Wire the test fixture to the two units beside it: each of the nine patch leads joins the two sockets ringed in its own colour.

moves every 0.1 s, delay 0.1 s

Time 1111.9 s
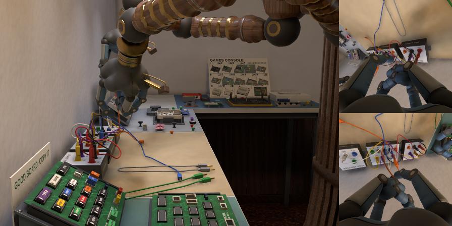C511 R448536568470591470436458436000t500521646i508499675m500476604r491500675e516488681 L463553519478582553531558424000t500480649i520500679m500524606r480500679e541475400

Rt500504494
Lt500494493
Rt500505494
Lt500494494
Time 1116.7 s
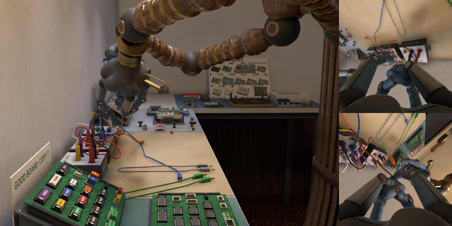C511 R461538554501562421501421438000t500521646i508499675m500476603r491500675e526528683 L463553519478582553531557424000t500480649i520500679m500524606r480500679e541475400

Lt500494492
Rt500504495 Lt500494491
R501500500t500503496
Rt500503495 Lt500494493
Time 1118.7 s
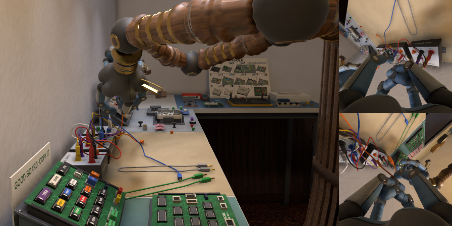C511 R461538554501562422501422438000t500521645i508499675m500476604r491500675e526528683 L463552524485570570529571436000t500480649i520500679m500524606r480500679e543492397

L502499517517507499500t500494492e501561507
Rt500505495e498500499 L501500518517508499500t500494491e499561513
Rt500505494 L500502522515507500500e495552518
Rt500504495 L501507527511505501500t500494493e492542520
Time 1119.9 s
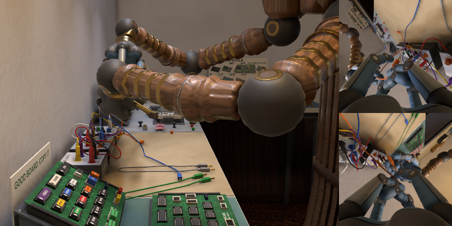C511 R461538554501562422501422438000t500521646i508499675m500476603r491500675e526528683 L464555543498542591522588459000t500480649i520500679m500524607r480500679e540529406

Rt500505495
Rt500505494 Lt500494493
Rt500504495 Li484500493r515500494
Rt500503496 Lt500494494i480500488r520500488
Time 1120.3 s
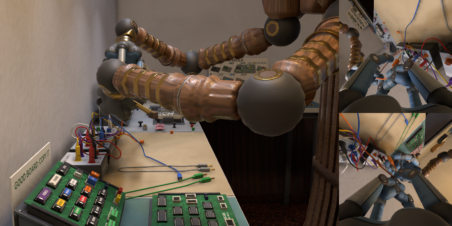C511 R461538554501562422501422438000t500522646i508499675m500477604r491500675e526528683 L464555543498543590522588459000t500480648i518500678m500524606r482500678e540529407

Rt500503495 Lt500495495i480500488r520500488
Rt500504495 Li481500487r519500487
Lt500495495i481500487r519500487
Rt500504494
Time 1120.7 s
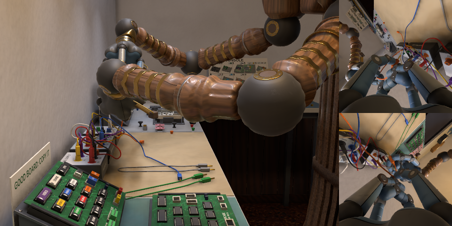C511 R461538554501562422501422438000t500521646i508499675m500476604r491500675e526528683 L464555543498543590522588459000t500480649i513500676m500524606r487500675e540529407

Lt500494492
Rt500505494
hold
Rt500505495
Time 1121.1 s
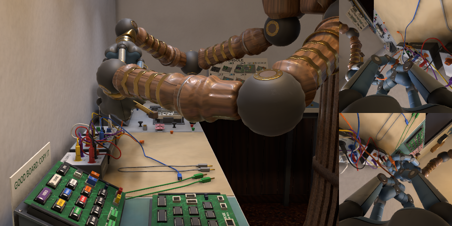C511 R461538554501562422501422438000t500521646i508499675m500476603r491500675e526528683 L464555543498543590522588459000t500480648i513500676m500524606r487500675e540529407

hold
Rt500504495
Rt500503496
hold
Rt500504495
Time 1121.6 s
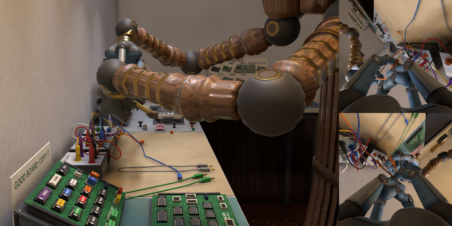C511 R461538554501562422501422438000t500521646i508499675m500477604r491500675e526528683 L464555543498543590522588459000t500480648i513500676m500525606r487500675e540529407

L501499501
Rt500504494
hold
Rt500505494
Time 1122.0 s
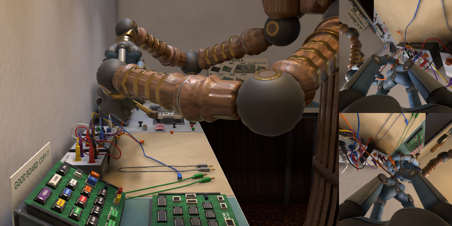C511 R461538554501562422501421438000t500521646i508499675m500476603r491500675e526528683 L464555544498543590522588459000t500480647i513500676m500524606r487500675e539529407

Rt500505494
Ri506501503r494500502
Rt500504495
Rt500503495
Ri506500502r494500503
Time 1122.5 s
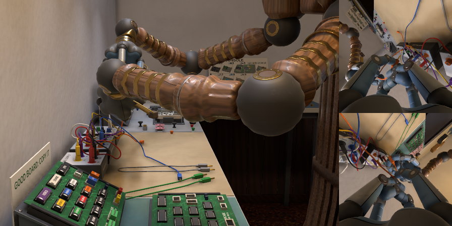C511 R461538554501562422501421438000t500522646i512500677m500477604r487500676e526528683 L464555543498543590522588459000t500480648i513500676m500525606r487500675e540529407

Rt500504495i505500502r494500503
Rt500504494i505500501r495500502
Ri504500501
Rt500505494
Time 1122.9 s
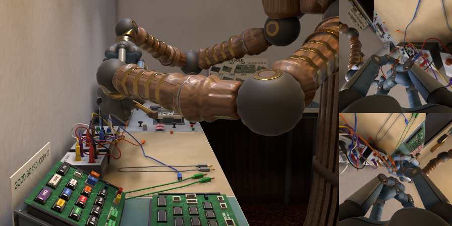C511 R461538554501562421501421438000t500521645i518500678m500476604r481500679e526528683 L464555544498543590522588459000t500480647i513500676m500524606r487500675e539529407

Rt500505494
hold
Rt500505495
Rt500505494
Rt500504495
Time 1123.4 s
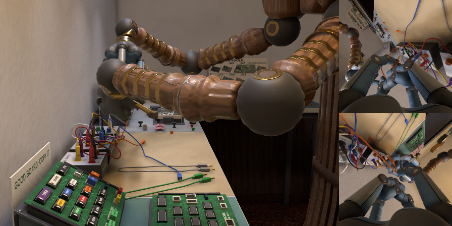C511 R461538554501562422501421438000t500522646i520500679m500477604r481500679e526528683 L464555543498543590522588459000t500480648i513500676m500525606r487500675e539529407

R502499501t500503495
R505496508 L499501499499498501500
R509494517501500501500t500504495 L496502498497496501500
R514495526502501502500t500504494e517497518 L494503499495495502500
R518497531503503502500e523496523 L493505499494494503500
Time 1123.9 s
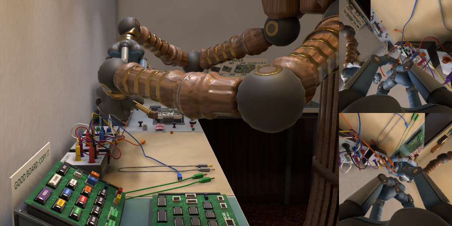C511 R464537560499563422502423437000t500522645i520500679m500476604r481500679e531527688 L461556543493546588523587456000t500480647i513500676m500524606r487500675e539525406

R521502532503504503500e529502524 L492506499494493503500
R522508530502505505500t500505494e535508523 L491506499494493502500
R519515527502506506500 L491507499494494503500
R516521524502506506500t500505495 L491507499494494503500
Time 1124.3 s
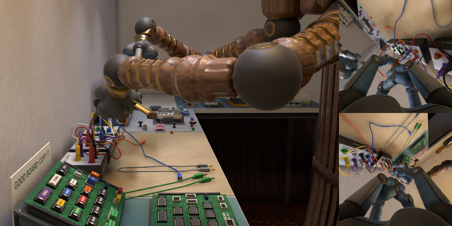C511 R473540574488565425502425434000t500522645i520500679m500476603r481500679e547531699 L457559543483553583523584451000t500480648i513500676m500525606r487500675e536515405

R512527521501506505500t500505495 L491509500494494503500e488471504
R508529519500505504500 L490509501494494503500e486467506
R505527515501504504500t500504495 L490509501493494504500e487470507
R503523511501503503500t500503495 L490509501493494504500e486470510
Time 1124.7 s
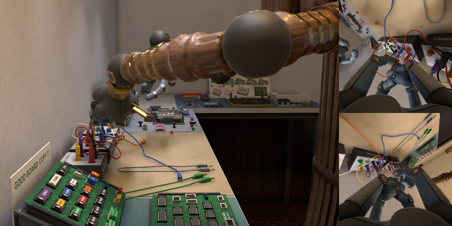C511 R476553583478565427502425433000t500522646i520500679m500477604r481500679e563541702 L452564543473560575524580445000t500480648i513500676m500524606r487500675e531502407

R502513506501502502500 L491508502494494503500e485473513
R501505502t500504495 L492508501495495503500e487478512
R501501500t500504494 L496504500e492488508
L499501499499499501500
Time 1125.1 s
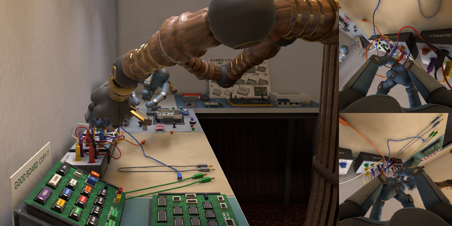C511 R476557584475564428502426433000t500521646i520500679m500476604r481500679e567544702 L448568543466564569525577441000t500480647i513500676m500524606r487500675e527494410

hold
Rt500505494
hold
Rt500505495
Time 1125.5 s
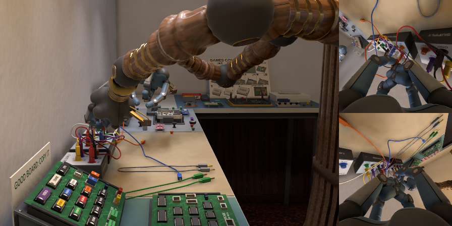C511 R476557585475565428502426433000t500521646i520500679m500476603r481500679e566544702 L448568543465564569525577441000t500480648i513500676m500525606r487500675e527492411

R501499499t500505494
R501499498t500504495
Rt500503495
hold
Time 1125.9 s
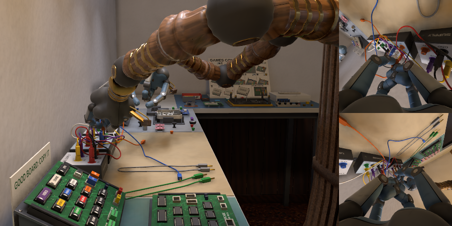C511 R476557584475565428502426433000t500521645i520500679m500476604r481500679e566544702 L447568543465564569525577441000t500480647i513500676m500524606r487500675e527492411

Rt500504495
Rt500504494
R498500500499499499500
R491502500498496497500
R485505499497493495500t500505494
R481507499496492494500
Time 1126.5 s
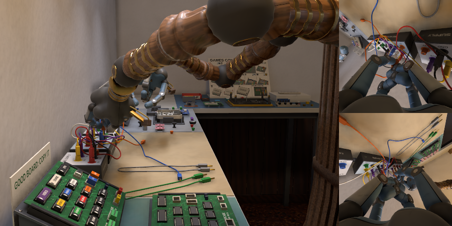C511 R473557584480564426502424435000t500521645i520500679m500476603r481500679e562544700 L448568543465564569525577441000t500480648i513500676m500525606r487500675e527492411

R480507499496492494500t500505495
R480507499496491494500t500505495e472499486
R480509496496491494500e470498484
R480512491497493495500t500504495e471501481
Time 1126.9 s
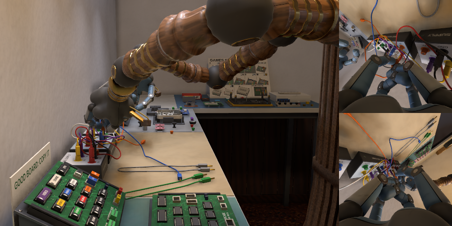C511 R464561584497560420503420440000t500522646i520500679m500477604r481500679e550544694 L447568543465564569525577441000t500480647i513500676m500524606r487500675e527492411

R484513486498495497500t500503495e476503482
R492513483e485505486
R498510486t500504495e492505491
R501504492t500504494e497503496
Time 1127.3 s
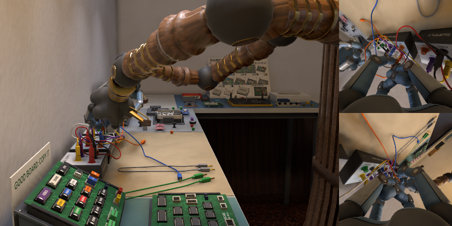C511 R459567578505557418503418443000t500521645i520500679m500476604r481500679e543546688 L447568543465564569525577441000t500480648i513500676m500525606r487500675e527492411

Re498501498
hold
Rt500505494 L501499500
hold
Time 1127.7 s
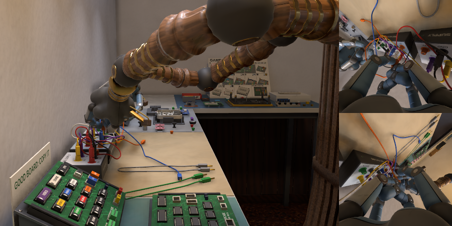C511 R459568577504558418503418442000t500521645i520500679m500476603r481500679e543546688 L448568543465564569525577441000t500480648i513500676m500525606r487500675e527492411

Rt500505495
Rt500505494i493500497r507500497
Rt500504495i492500496r508500496
Rt500503495i492500496r508500496
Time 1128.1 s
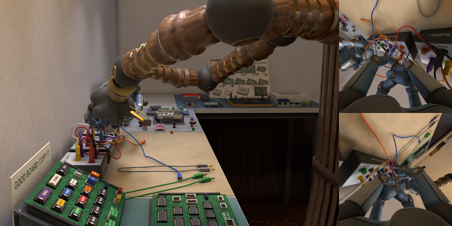C511 R458568577504558418503418442000t500522645i517500678m500477604r483500678e543546688 L447568543465564569525577441000t500480647i513500676m500524606r487500675e527492411

Ri492500495r508500495
Rt500504495i492500495r508500495
Rt500504494i492500495r508500495
Ri492500495r508500495
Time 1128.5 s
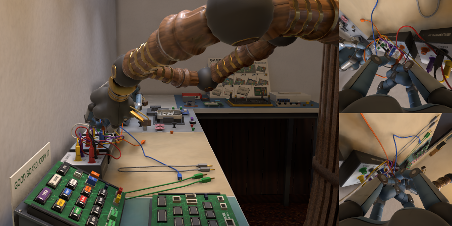C511 R458568577504558418503418442000t500521645i510500674m500476604r491500674e543546688 L447568543465564569525577441000t500480648i513500676m500525606r487500675e527492411

hold
Rt500505494r508500495
hold
Rt500505495
Ri492500495
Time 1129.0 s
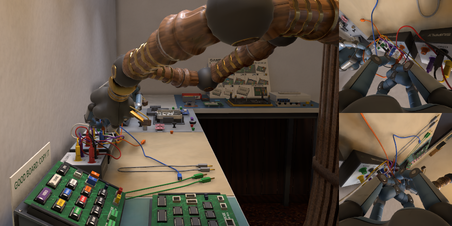C511 R458568577504558418503418442000t500522645i510500673m500476604r491500673e543546688 L447568543465564569525577441000t500480647i513500676m500524606r487500675e527492411

Rt500504495
R502499499500501501500t500503495
R505496499500503502500
R509494498501505504500t500504495
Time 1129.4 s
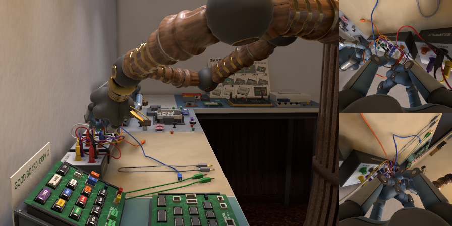C511 R459567577502558418503418442000t500521645i510500673m500476604r491500673e545547689 L447568543466564569525577441000t500480648i513500676m500525606r487500675e527492411

R510493498501506505500t500504494
R510493498501506505500
R510493498501506504500t500505494e511499508
R510494497501506504500t500505494
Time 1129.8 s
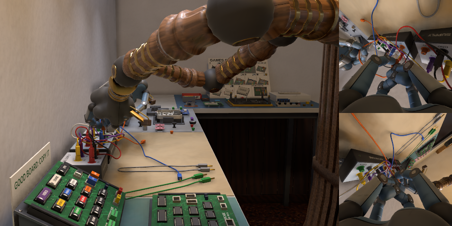C511 R463565576490559420503420441000t500521645i510500673m500476603r491500673e551547693 L448568543465564569525577441000t500480647i513500676m500524606r487500675e527492411

R510494497501506505500t500505495
R510494496501506505500t500505495
R510495496501506505500
R511496496501506505500t500504495
